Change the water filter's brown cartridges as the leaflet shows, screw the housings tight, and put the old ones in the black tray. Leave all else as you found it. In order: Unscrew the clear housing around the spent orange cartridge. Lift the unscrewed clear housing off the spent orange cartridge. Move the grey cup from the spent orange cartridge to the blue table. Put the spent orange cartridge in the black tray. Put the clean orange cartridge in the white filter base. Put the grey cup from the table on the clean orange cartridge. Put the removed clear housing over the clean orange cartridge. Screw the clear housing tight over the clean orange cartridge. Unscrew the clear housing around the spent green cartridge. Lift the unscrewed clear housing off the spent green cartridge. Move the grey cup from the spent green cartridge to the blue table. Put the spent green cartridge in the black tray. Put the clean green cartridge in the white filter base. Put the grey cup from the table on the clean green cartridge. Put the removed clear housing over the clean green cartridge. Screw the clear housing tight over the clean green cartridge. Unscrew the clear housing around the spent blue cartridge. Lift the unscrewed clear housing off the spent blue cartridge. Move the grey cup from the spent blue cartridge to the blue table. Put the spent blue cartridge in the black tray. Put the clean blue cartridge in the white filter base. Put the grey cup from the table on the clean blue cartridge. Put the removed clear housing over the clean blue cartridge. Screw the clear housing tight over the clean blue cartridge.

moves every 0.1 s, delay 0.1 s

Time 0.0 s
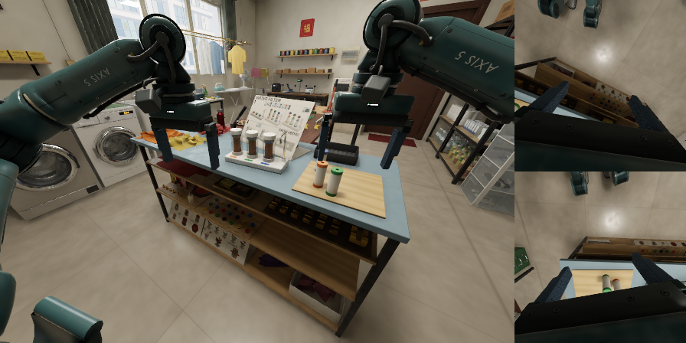C531 R548543328500600500404500529110e592522278 L461546333499600500404499529110e400526306 E517530

hold
R500497500 L500497500
R500490500e500491500 L500490500e500491500
R500482500e500482500 L500482500e500482500
R500479500e500479500 L500479500e500479500
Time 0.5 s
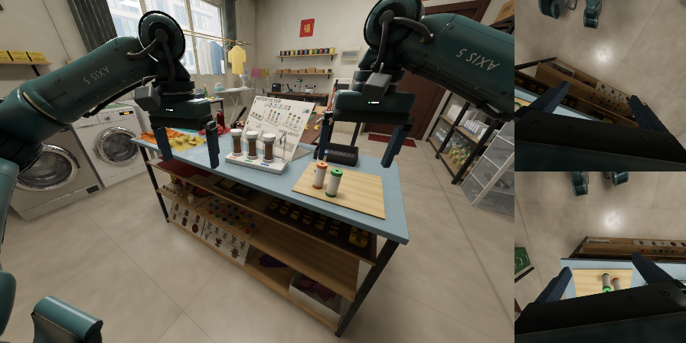C531 R548543328500600500404500529110e592523277 L461546333499600499404499529110e400527306 E517530

R500482500e501481500 L500482500e499481500
R500487500e501486500 L500487500e499485500
hold
R500500500
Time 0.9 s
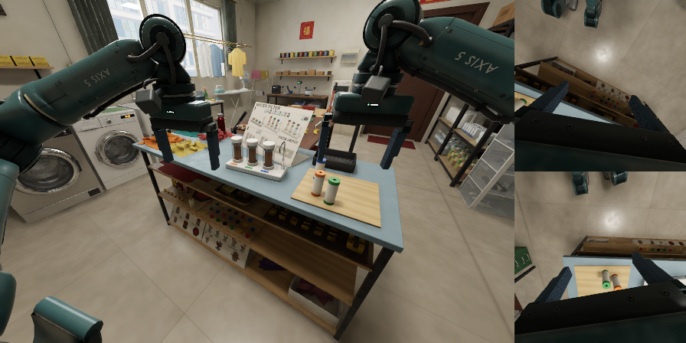C531 R548543328500600500404500529110e592522278 L461546333499600500404499529110e400527306 E517530

hold
hold
hold
B502502500
B508505499
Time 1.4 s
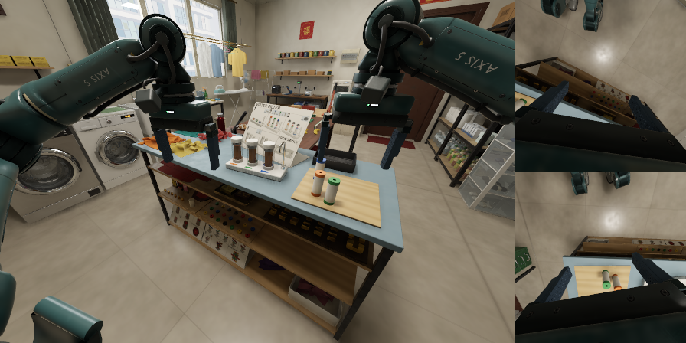C531 R548543328500600500404500529110e592522278 L461546333499600500404499529110e400526306 E517530

B515510499
B522515498
B529520498
B534524497
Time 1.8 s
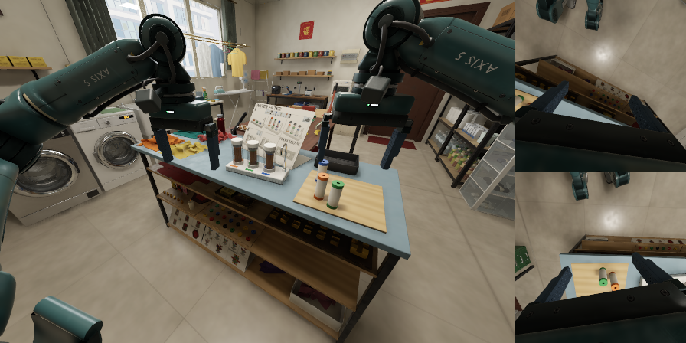C531 R548543328500600500404500529110e592522278 L461546333499600500404499529110e400526306 E517530

B539527497
B544530496
B548532496
B551535496
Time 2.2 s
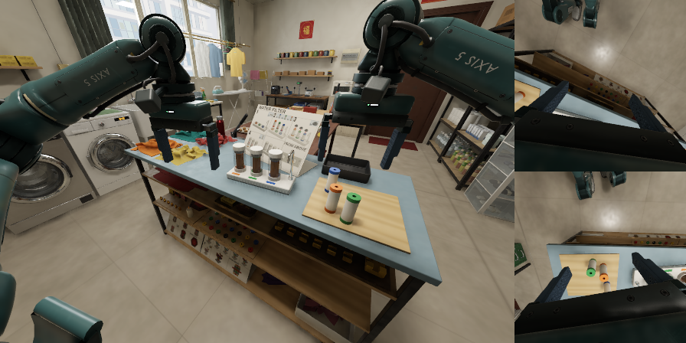C531 R548543328500600500404500529110e592522278 L461546333499600500404499529110e400526306 E517530

B553536496
B553536496
B553536496
B552536496
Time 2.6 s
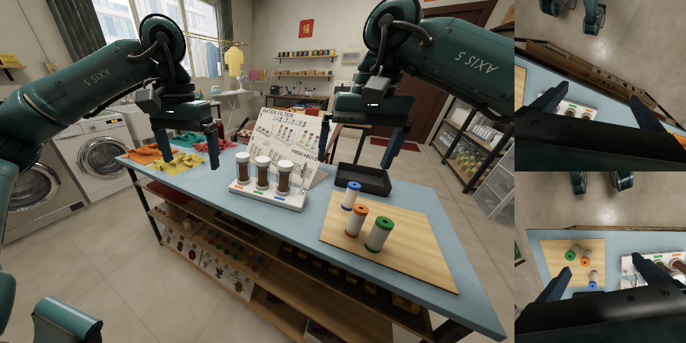C531 R548543328500600500404500529110e592522278 L461546333499600500404499529110e400526306 E517530

B550534496
B547532496
B543529496
B539527497
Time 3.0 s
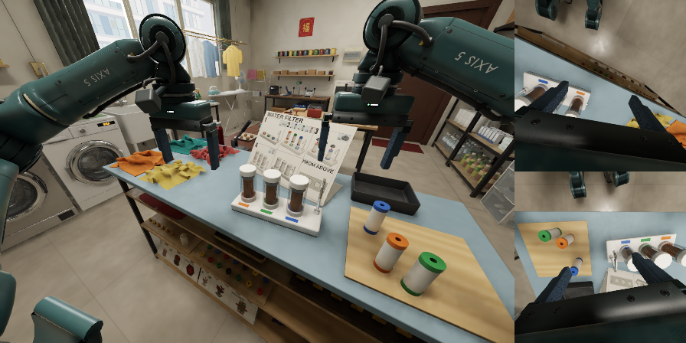C531 R548543327500600500404500529110e592522277 L461546333499600499404499529110e400526306 E517530

B533523497
B527519498
B521514498
B514509499
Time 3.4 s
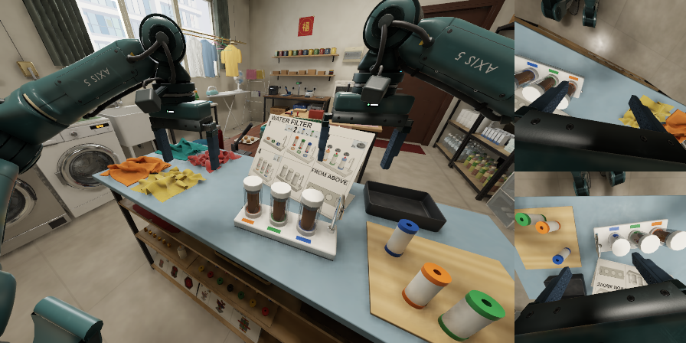C531 R548543327500600500404500529110e592522277 L461546333499600499404499529110e400526306 E517530

B507504499
hold
hold
hold
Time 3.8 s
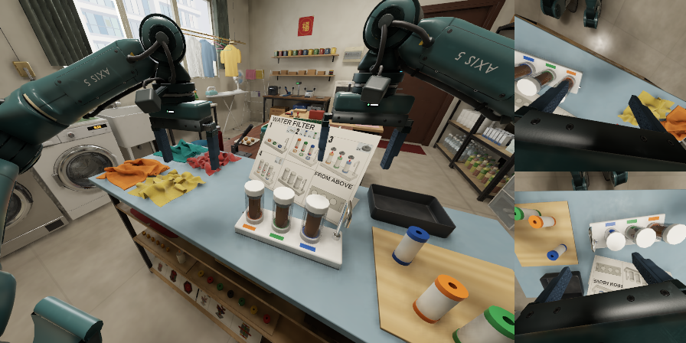C531 R548543328500600500404500529110e592522278 L461546333499600499404499529110e400526306 E517530

hold
E497500
E479498
E451494
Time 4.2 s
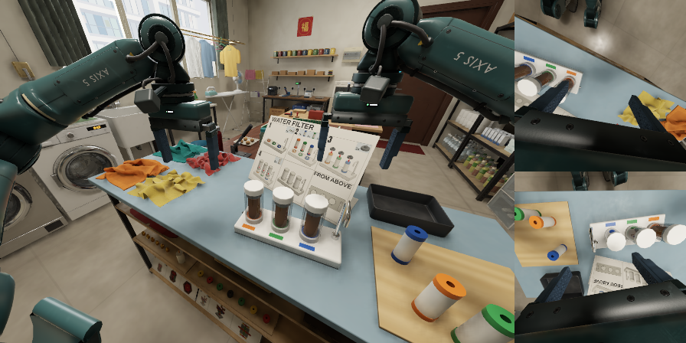C531 R547543328500600500404500528110e592522278 L460546333499600500404499528110e399526305 E516530

E427492
E420491
E437493
hold
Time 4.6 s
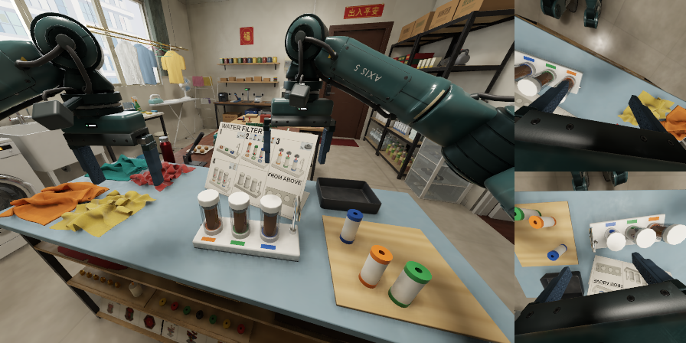C529 R516544337500600500400500499110e573523303 L431547317499600499400499499110e381527273 E500528

hold
hold
hold
hold
hold
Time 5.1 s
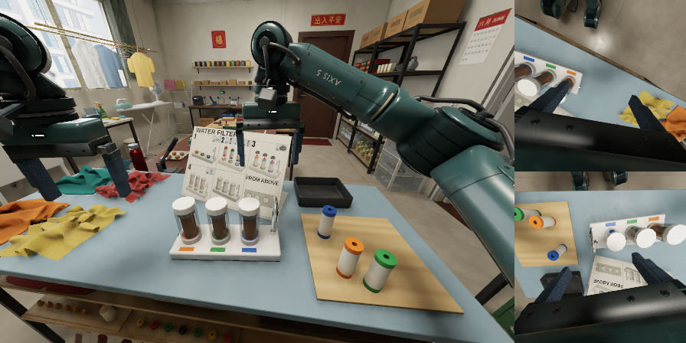C528 R506544338500600500400500491110e566523309 L423547311499600499400499490110e377527263 E495528

hold
L507503507500503500462e504495504
L516507515500506500500e510490510
L525510525500509500500e517484516
L531513531500511500500e523481521
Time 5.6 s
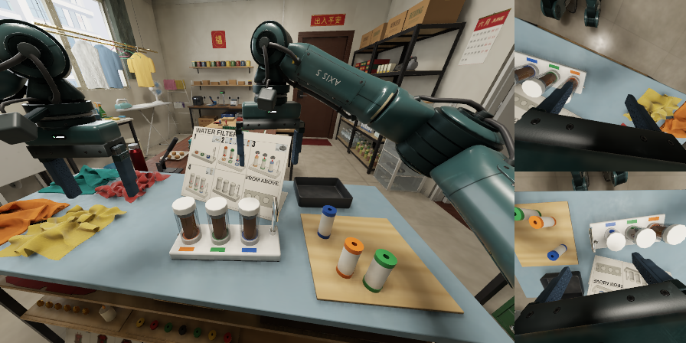C528 R506544338500600500400500491110e566523309 L428549316499600499400499497091e379525265 E495528

L534514534501512500500e527487526
L535515535501512499500e529496530
L533515535501512499500e530502530
L531513532501511500500e530503527
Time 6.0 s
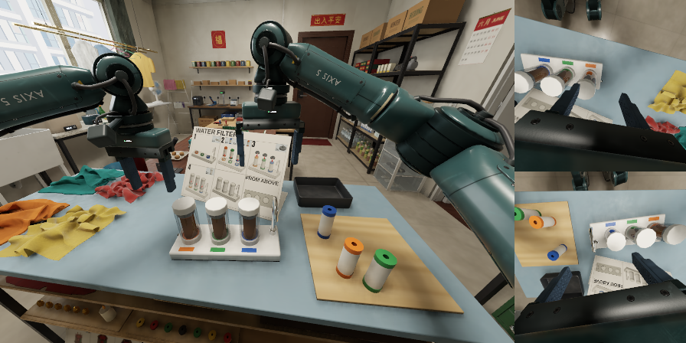C528 R506544338500600500400500491110e566523309 L443555330500600499401500514072e390520276 E495528

L524511524501509500500e524503520
L517508516501506499500
L508504508
L503501503500501500500
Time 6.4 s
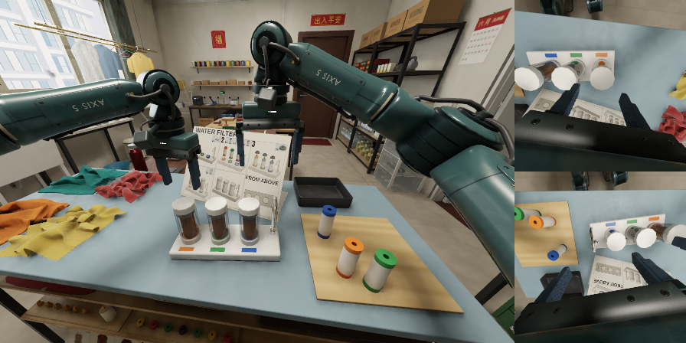C528 R506544338500600500400500491110e566523309 L452559340500600500403500525072e401521285 E495528

hold
hold
L498508497
L497517494
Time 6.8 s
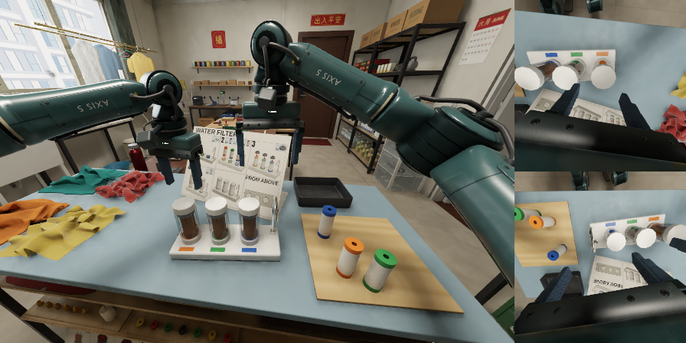C528 R506544338500600500400500491110e566523309 L452560340500600500403500526072e402521286 E495528

L496526492
L496531492
L497529495499501500500
L499523498
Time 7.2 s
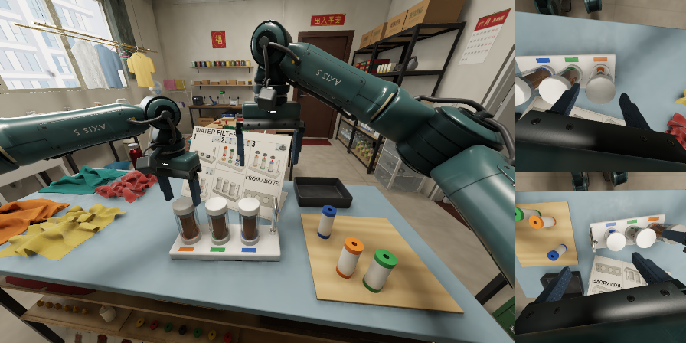C528 R506544338500600500400500491110e566523309 L450572337500600500403500526072e397526285 E495528

L500516500
L500511500
hold
L500502500
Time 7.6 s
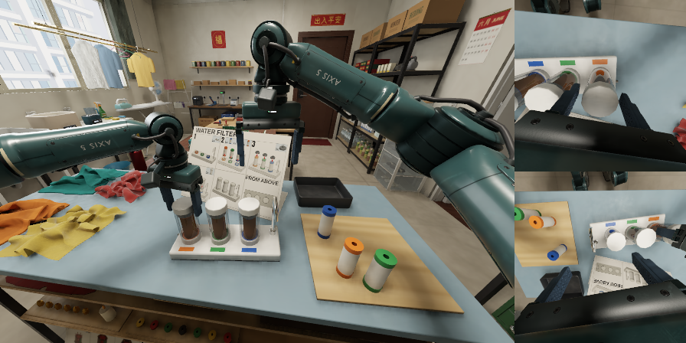C528 R506544338500600500400500491110e566523309 L450578337500600499404500527072e396529285 E495528

L501500500500500500460
L500500500500500500460
L500500500500500500460
L500500500500500500460
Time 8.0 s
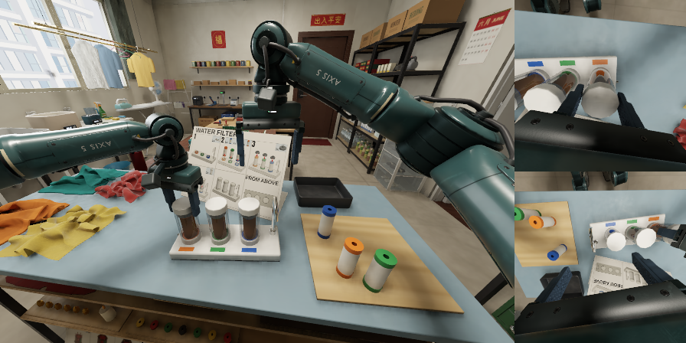C528 R506544338500600500400500491110e566523309 L450578337500600499404500527055e396530285 E495528

L500500500500500500490
L500500500500500500490
L500500500500500500490
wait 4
L500500500500488500500
L500500500500474500500e501494499
L500500500500461500500
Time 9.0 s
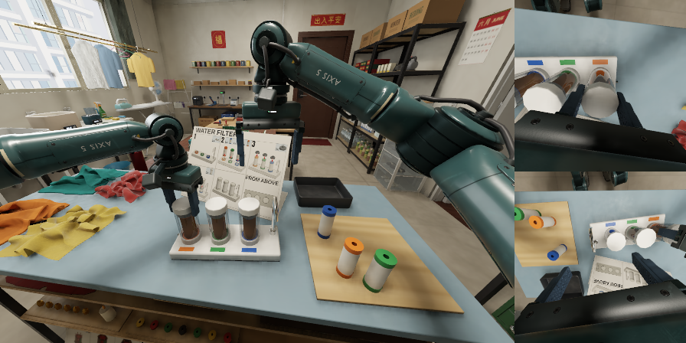C528 R506544338500600500400500491110e566523309 L450578337500600499402500521055e396530285 E495528

L500500500500453501500
L500500500500449501500
L500500500500449501500e502493499
L499500500499449501500
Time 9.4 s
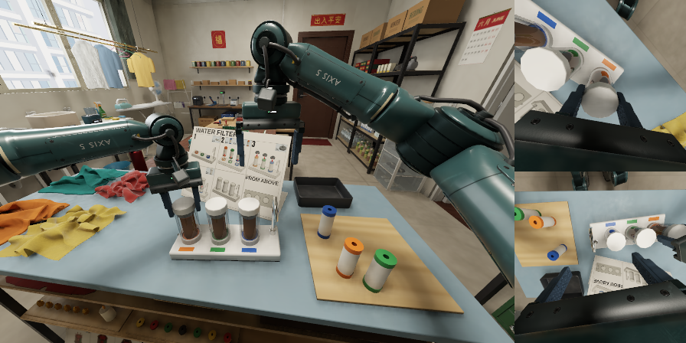C528 R506544338500600500400500491110e566523309 L451578337500600500410500456055e396527285 E495528

L499500499499450500500
L499500499499449500500e502492498
L499500499499448500500
L499500499499450500500
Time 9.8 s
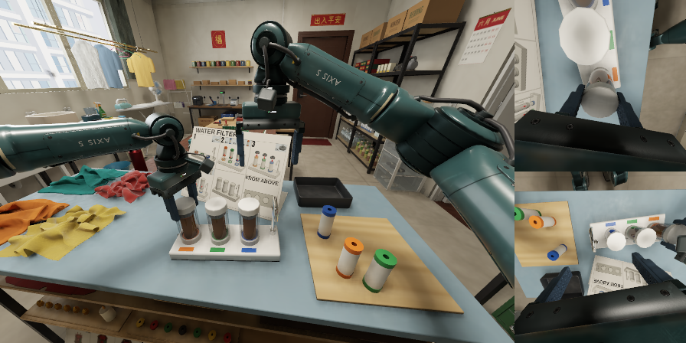C528 R506544338500600500400500491110e566523309 L451578337500600500477500403055e397523284 E495528

L499500498499449500500
L499500498499449500500e502491498
L499500498498449500500
L499500497498449500500
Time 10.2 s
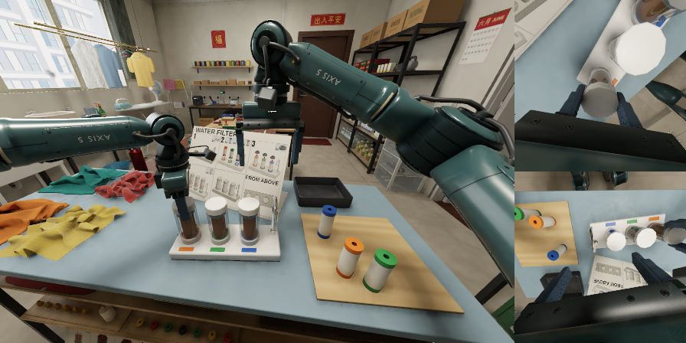C528 R506544338500600500400500491110e566523309 L451578337499600501543501410055e398521283 E495528

L499500497499449499500
L499500497499449499500e502491497
L499500496499449499500
L500500496499450499500
